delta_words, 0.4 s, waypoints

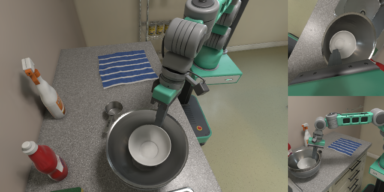R 57 418 258, -14 96 -23, -52 -27 -81, 0. Camera 571, 2 75 66, 100 -2 0

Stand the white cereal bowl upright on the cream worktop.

R right 6 down 3 away 4 tipaway 11 tipright 7 open 19
